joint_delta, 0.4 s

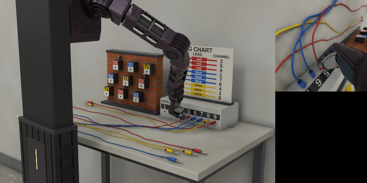R joints 51 40 -104 75 30 -17 -38, 494 -191 38, 67 -29 -69, -9 88 -46, 0, tips 12 32 104, 15 41 105, 6 37 54, -8 35 48, -18 35 44. Torso joints 873. Base. Camera -911 -1336 561, 68 70 -22, 72 -70 0

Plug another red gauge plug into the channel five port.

R471520538531454483511500t501501498i500503499m500499505r500500502l500500502 B501500501
